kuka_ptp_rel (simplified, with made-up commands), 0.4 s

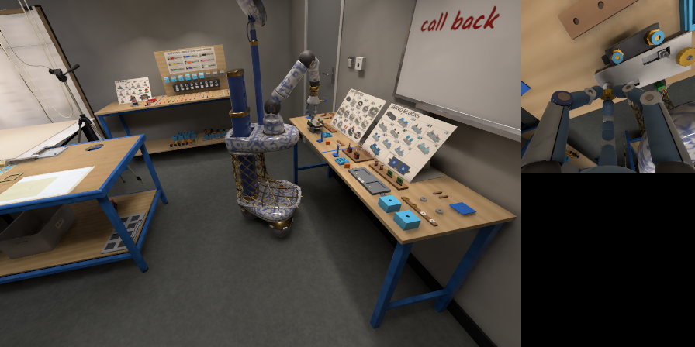R joints -5 37 59 113 -37 53 -154, 313 323 826, -4 1 -100, -55 -83 2, 16, tips 0 -17 146, 15 7 146, -12 7 145. Torso joints 430. Base. Camera 325 -1431 1392, -23 82 -53, 97 21 -9

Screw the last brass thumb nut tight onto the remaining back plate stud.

PTP_REL {A1 -0.32, A2 0.39, A3 -0.37, A4 -0.07, A5 -0.37, A6 -0.23, A7 0.20}
GRIP(0.7)
SET_thumb({thumb_x 1.0, thumb_y 1.0, thumb_z 0.0})
SET_index({index_x -1.1, index_y 0.4, index_z -0.8})
